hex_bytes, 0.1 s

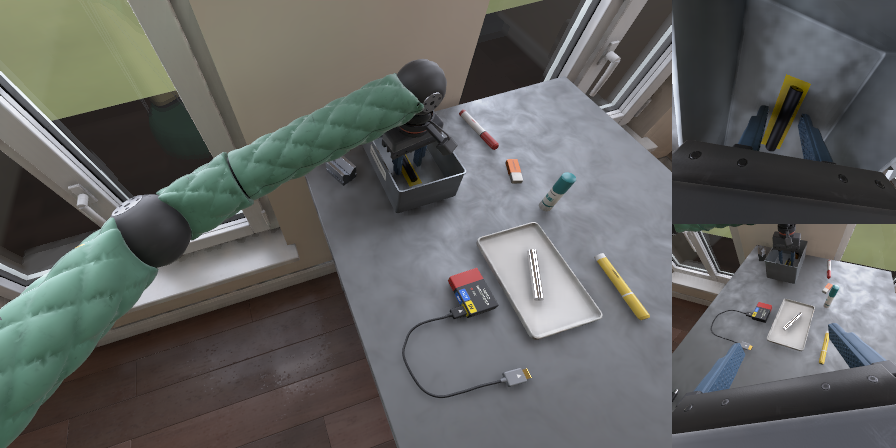R 399 359 52, -43 58 69, 73 -22 64, 110. L 123 584 505, 3 100 6, -91 5 -41, 40. Camera 604, -5 85 52, 100 6 0

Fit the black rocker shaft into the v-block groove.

80080080080080080000088680D8077E9815860A22
